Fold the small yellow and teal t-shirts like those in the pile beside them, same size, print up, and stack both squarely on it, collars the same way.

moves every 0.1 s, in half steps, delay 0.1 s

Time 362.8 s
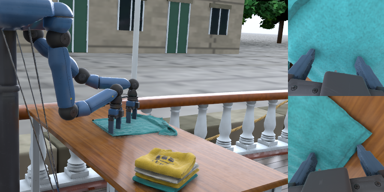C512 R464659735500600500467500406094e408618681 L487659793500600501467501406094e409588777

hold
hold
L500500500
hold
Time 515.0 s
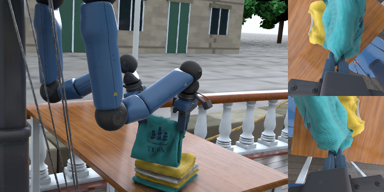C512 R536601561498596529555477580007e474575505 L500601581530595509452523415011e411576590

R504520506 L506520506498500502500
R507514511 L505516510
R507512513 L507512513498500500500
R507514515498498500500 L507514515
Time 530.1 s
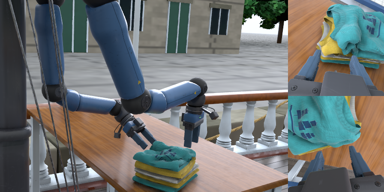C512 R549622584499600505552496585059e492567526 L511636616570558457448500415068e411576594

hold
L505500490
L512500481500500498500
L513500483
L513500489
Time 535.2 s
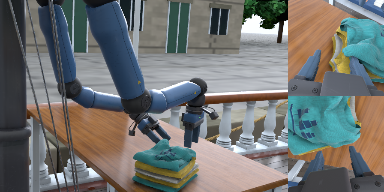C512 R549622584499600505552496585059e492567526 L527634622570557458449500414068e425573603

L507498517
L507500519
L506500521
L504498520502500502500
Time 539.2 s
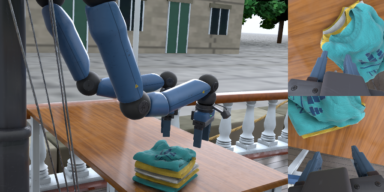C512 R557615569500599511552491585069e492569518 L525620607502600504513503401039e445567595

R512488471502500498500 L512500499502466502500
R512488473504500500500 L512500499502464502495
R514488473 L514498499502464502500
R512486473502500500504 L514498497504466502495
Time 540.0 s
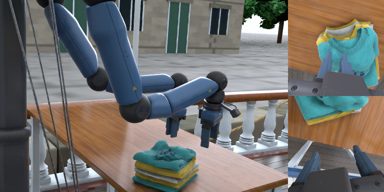C512 R561610557501599515552487585077e491570513 L531621606494600507560509421021e455562595

R490486473502502498500 L511508489504472504500
R490486473502500498500 L509508487504474504496
R490486473 L511508487504472504500
R492488475502500498500 L509508489504474502500
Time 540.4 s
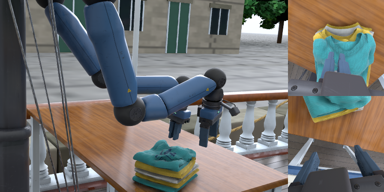C512 R559606551503598517552484584082e487572509 L534623603490599509575513436012e460559594

R495492486 L507504493502484502500
R496496496500500500503
hold
R500500500
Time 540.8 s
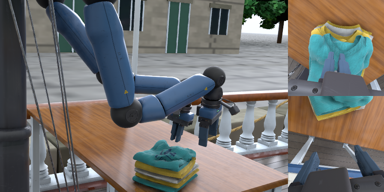C512 R557605548504598518552482584082e485573508 L535624602486599509583516446012e464556593

hold
hold
hold
hold
L498512500
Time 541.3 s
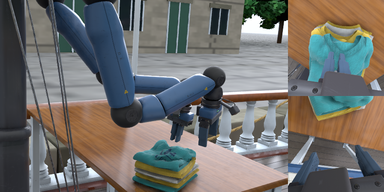C512 R558605548504598518552483584085e486573508 L535624602486599509583516446012e464556593

L500524498
L500528496500500498500
L500526496
L500528498
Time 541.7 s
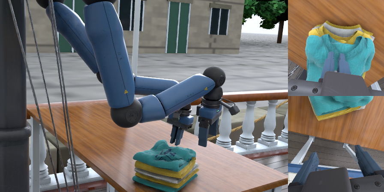C512 R558605548504598518552483584085e486573508 L535628601487599509583516446012e464556593

L502526498
L500526496
L500524496
L500516498
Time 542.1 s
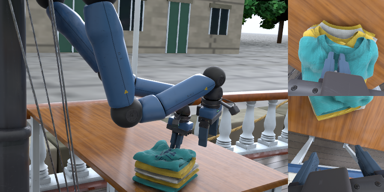C512 R558605548504598518552483584085e486573508 L535635601487599509583516446012e466555593

hold
hold
hold
hold
hold
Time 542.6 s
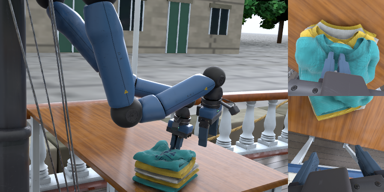C512 R557605548504598518552483584085e486573508 L535637600487599509583515446012e467554593

L498502500
L498504500
hold
L500502500
hold
L500502500
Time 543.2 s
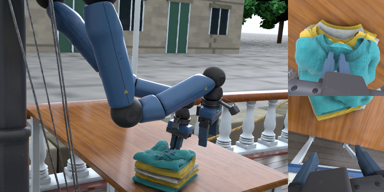C512 R557605548504598518552483584085e486573508 L535637600487599509583515446012e467554593

L500504502
hold
L498502500
hold
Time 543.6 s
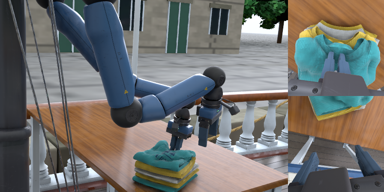C512 R558605548504598518552483584085e486573508 L535638601487599509583515446012e467554593

L498504500
hold
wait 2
L500502500500500500507
L500504500500500502514
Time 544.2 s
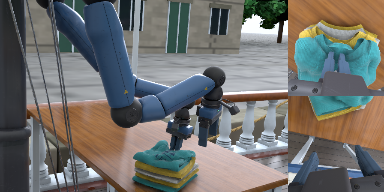C512 R558605548504598518552483584085e486573508 L535638601487599509583515446012e467554593

L496502502
L494500504500500500522
L492502503
L492500503500500500507
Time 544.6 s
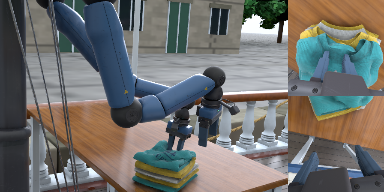C512 R558605548504598518552483584085e486573508 L534638601487599508583516446034e467554593

L492500503
R500500500 L494502504502500500508
L494502504
L492500503500500500508
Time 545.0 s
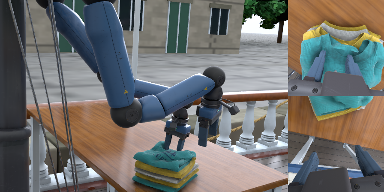C512 R557605548504598518552483584085e486573508 L533638602487599509583516446048e464556593

L492502505
L492502503500502500508
L492500503
L494500504500500500507
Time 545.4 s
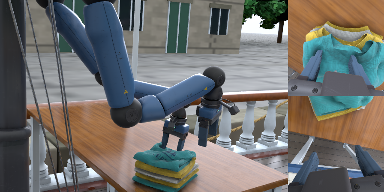C512 R557605548504598518552483584085e486573508 L531637603487599509583515446063e462558594

L492502503
L492502503500500502508
L492502505
L494500506500500500508
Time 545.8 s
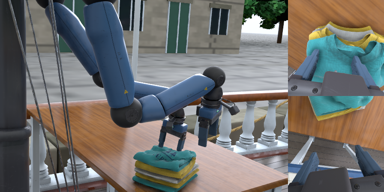C512 R557605548504598518552483584085e486573508 L530637604487599508583515446077e460559594

L492500503
L492500503502500500508
L492502505
L494502504500500500500
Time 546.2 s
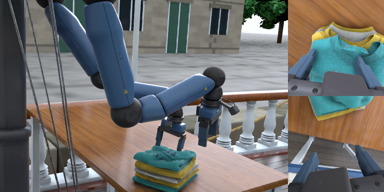C512 R557605548504598518552483584085e486573508 L528637605487599509583515446092e458560594

L492502503498500500500
L492502505498500498500
hold
L496500502
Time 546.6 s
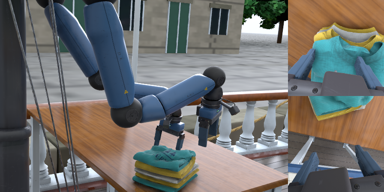C512 R558605548504598518552483584085e486573508 L527637606489599507583514446093e456562595

L498488500500500502497
L498478500500500502490
L500474500502500500490
L498472498502500500508
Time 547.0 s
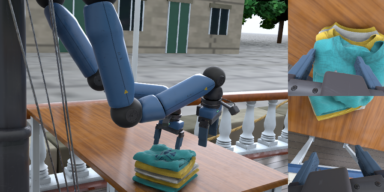C512 R557605548504598518552483584085e486573508 L527634606489599507583513446084e455562595

L495466492498500498500
L489464483496502494500
L488462479494502494500
L487462481494500494500
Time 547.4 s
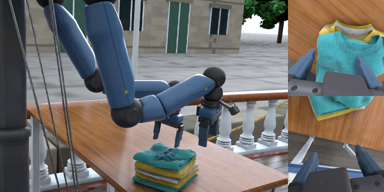C512 R558605548503598518552483584085e486573508 L526627604491599506583511445092e451565594

L489462481495498492500
L489466481494500494500
L493478489
hold
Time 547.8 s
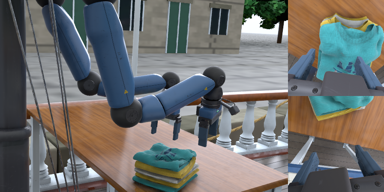C512 R557605548504598518552483584085e486573508 L523619600497600502584504445092e446567593

hold
hold
hold
hold
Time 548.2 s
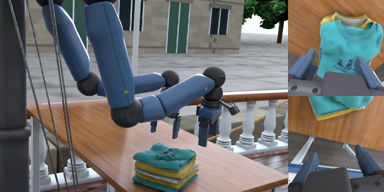C512 R558605548504598518552483584085e486573508 L523618599497600502583504445092e445567593

L489484485503500492500
L478468470503502486500
L473464464503504486500
L473464464505504486500
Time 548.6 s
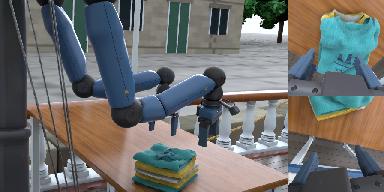C512 R558605548503598518552483584085e486573508 L520614595503600503583499444092e441570592

L475464466505504486500
L477466466503504488500
L475474464503504492500
L471484462502504494500
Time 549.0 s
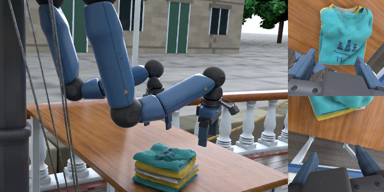C512 R557605548504598518552483584085e486573508 L515606587513599506581493441092e432573589

L466488453502504494500
L460486447504504494500
L456484444504504494500
L458484445504506494500
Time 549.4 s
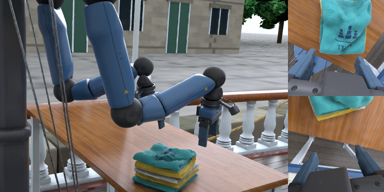C512 R557605548504598518552483584085e486573508 L507603577518598509579491439092e424574587

L464486451502506494500
L471488460502504496500
L484494479
L496498494
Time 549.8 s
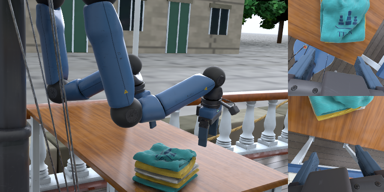C512 R557605548504598518552483584085e486573508 L499600567522597511576490436092e418575587

hold
hold
hold
hold
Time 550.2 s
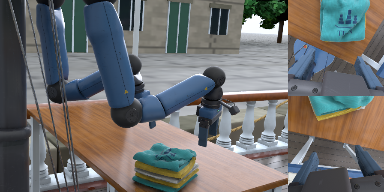C512 R558605548504598518552483584085e486573508 L499600567522597511576490436092e418575586

hold
hold
hold
hold
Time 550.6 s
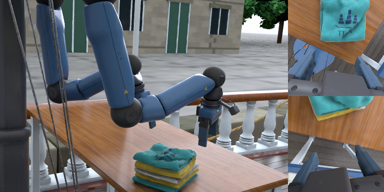C512 R557605548504598518552483584085e486573508 L499600567522597511576490436092e418575586

hold
hold
hold
hold
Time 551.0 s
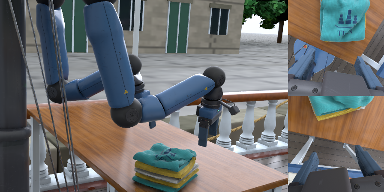C512 R557605548504598518552483584085e486573508 L499600567522597511576490436092e418575586

done
